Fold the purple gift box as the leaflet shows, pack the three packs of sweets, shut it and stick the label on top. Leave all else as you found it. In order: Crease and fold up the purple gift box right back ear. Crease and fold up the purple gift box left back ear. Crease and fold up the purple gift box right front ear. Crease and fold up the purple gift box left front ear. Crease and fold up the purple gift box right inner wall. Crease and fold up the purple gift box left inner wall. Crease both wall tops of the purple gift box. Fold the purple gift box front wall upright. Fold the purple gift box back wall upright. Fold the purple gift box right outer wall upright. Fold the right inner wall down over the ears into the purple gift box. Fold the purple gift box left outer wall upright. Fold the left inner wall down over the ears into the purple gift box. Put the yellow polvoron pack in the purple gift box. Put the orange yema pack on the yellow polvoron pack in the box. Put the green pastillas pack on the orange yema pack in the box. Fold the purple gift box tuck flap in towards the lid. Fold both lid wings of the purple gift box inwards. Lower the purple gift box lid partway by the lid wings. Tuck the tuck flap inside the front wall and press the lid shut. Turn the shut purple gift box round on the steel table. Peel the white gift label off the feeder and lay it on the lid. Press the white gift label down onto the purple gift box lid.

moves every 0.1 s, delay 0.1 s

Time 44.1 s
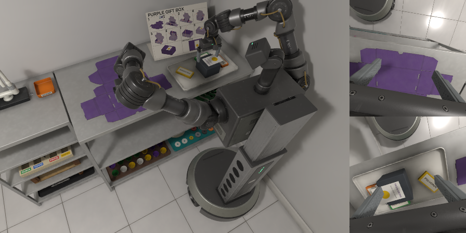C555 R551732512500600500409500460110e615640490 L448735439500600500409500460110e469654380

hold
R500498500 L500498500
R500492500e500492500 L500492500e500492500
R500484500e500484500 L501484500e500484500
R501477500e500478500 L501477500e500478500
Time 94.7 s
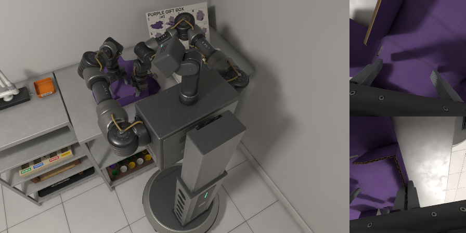C555 R450764468479597490549502413002e515674502 L421771487509599488559505581104e414682437

L481497518501453503500e499502499
L479498517501453502500e497505499
L472498510501455501500e488503493
L466500501500459499500e477501488
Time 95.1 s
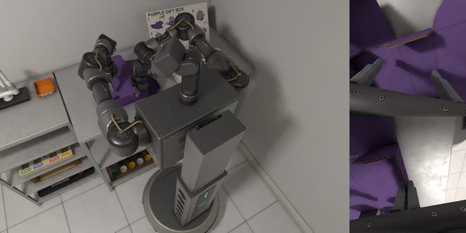C555 R450764468479597490549502413002e515674502 L414768493511599496495505600104e413683437

L464501491500470498500
L468502484500482497500
L482501483500492498500
L497499486500497499500
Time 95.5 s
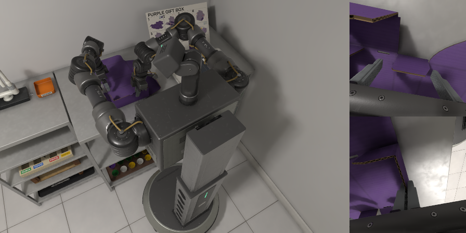C555 R450764468478597490549502413002e515675502 L401768490514599502453505588104e402683430

L506494489
L507489489e484486486
L509488486e487482487
L511487484499501499497
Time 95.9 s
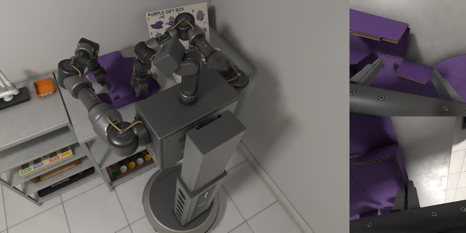C555 R450764468479597490549502413003e515675502 L401765485514599503450504587105e394680423

L512489482
L512491480
L512494479497500498496e491491489
L511497479496500498493e493486489
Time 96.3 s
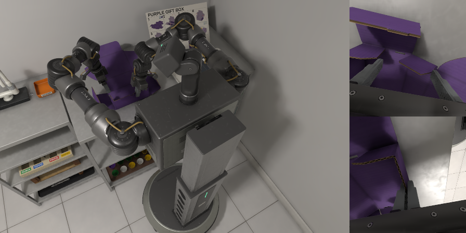C555 R451764467479597489550501413002e515675502 L406758479513599505451502587103e388674417

L510501479
L510504480
L508507482
L507509485498501499497
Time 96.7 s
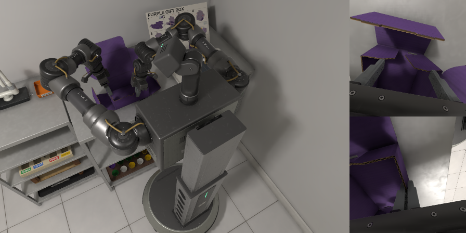C555 R451764467478597490550502413002e515675502 L410756471514599504450503587096e385670412

L505510488499501500500
L503511492500500500500
L501511496
L500511498499500499479
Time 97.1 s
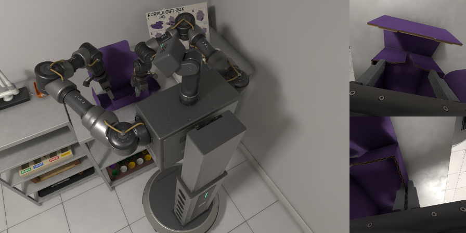C555 R451764467478597490550502413002e515675502 L413757467512599506451501587093e382671408

hold
hold
hold
hold
